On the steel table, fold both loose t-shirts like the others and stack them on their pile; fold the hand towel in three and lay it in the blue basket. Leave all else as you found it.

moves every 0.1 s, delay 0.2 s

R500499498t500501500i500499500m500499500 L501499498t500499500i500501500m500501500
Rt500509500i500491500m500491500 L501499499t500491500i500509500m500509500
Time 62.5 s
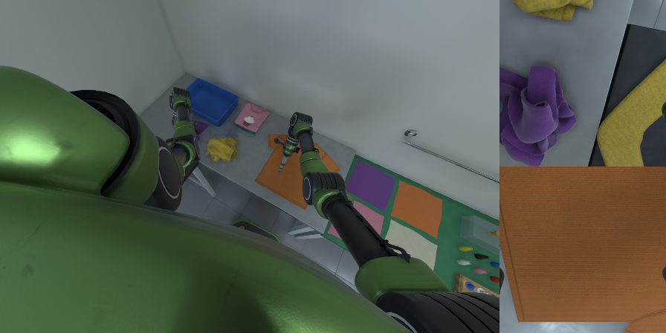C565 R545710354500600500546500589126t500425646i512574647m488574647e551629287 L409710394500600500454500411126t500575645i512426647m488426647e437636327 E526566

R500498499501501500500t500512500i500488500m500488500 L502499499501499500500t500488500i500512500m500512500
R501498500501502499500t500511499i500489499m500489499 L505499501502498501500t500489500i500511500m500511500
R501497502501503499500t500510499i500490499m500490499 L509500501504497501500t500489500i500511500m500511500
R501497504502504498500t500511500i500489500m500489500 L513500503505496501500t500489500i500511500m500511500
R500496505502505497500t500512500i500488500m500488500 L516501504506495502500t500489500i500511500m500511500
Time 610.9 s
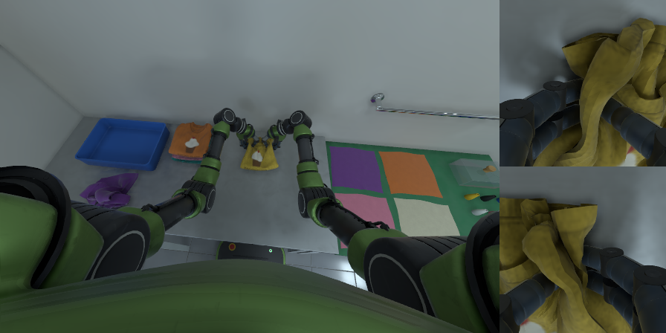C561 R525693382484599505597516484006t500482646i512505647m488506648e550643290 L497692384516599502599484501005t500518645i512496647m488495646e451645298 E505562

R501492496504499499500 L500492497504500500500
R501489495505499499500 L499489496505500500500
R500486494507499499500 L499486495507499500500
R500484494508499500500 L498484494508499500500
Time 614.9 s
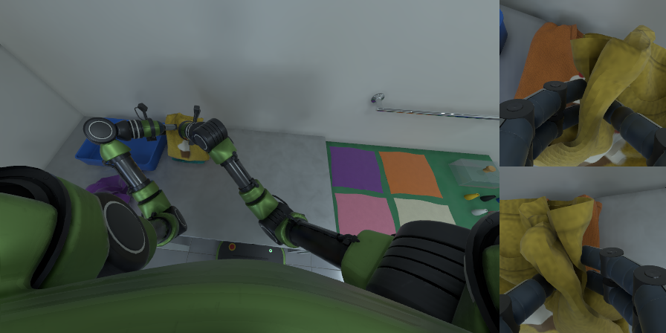C561 R444639366491576564598517494006t500482646i512505647m488506648e517644275 L414639369517576562597477501004t500518645i512496647m488496646e425653277 E505562

R488501502 L487501501500498500500
R491500501 L490501501
R494500500 L493500500
R496500499 L496499500
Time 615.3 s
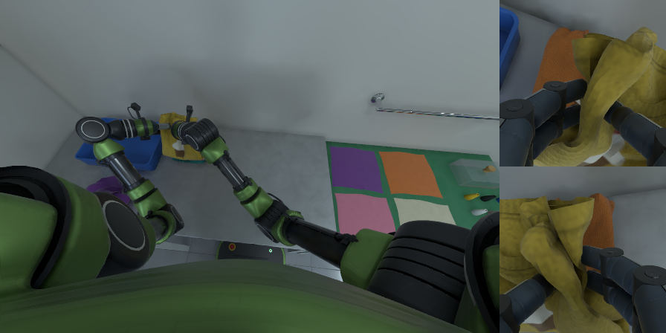C561 R438640367490576564598518494006t500482646i512505647m488506648e515642276 L408640370516576562597477503004t500518645i512496647m488496646e423652278 E505562

hold
hold
hold
hold
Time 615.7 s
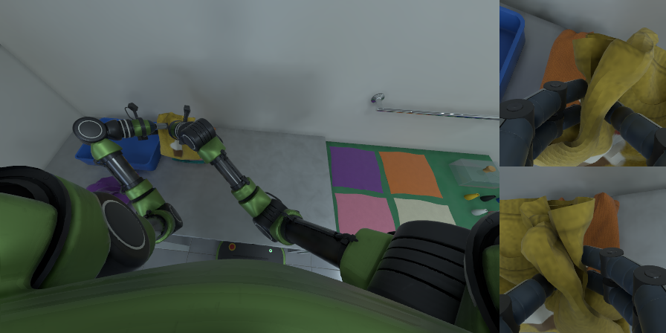C561 R437640367490576564598518494006t500482646i512505647m488506648e514642277 L406640370516576563597477503004t500518645i512496647m488496646e422652278 E505562

hold
hold
R502499499 L502498498
hold
hold
hold
L501499499
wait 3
R501499500 L501500500
R501501501 L501501502
R501503504 L501503505500501500500
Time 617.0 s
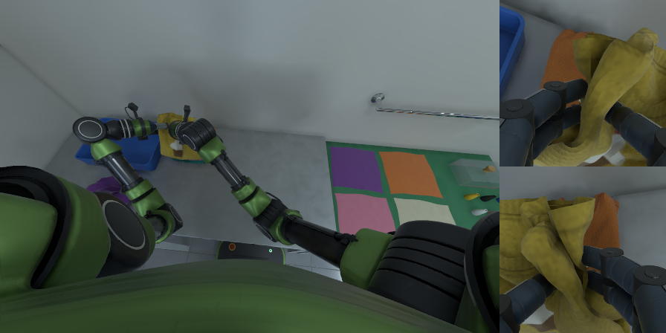C561 R437640367490576564598518494006t500482646i512505647m488506648e514642277 L407640370516576563597477503004t500518645i512496647m488496646e422652278 E505562

R502506507 L501506507
R502509511499500500500 L502509511499501500500
R502512514 L502512514499502500500
R502515517498500500500 L502515517499502501500
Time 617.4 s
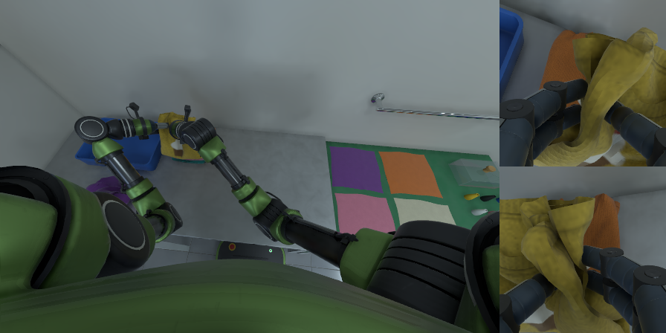C561 R437641369490576564598518494006t500482646i512505647m488506648e514642277 L407641372516576562597477503004t500518645i512496647m488496646e422651279 E505562

R502518520498500500500 L502517519498502501500
R502520521496500500500 L502519521497502501500
R502521522494500501500 L502520522495503501500
R502521522492500501500 L502521522493503501500
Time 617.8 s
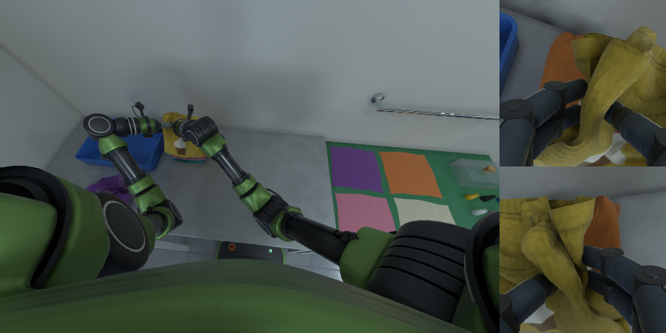C561 R438647375490578562598517493006t500482646i512505647m488506648e514640281 L407647379517578560597478501004t500518645i512496647m488496646e422650283 E505562

R502521522491500501500 L501522522491503502500
R502522521491500501500 L502522521491503502500
R502523520490500501500 L502522520491503502500
R503523519490500501500 L502523519490503501500
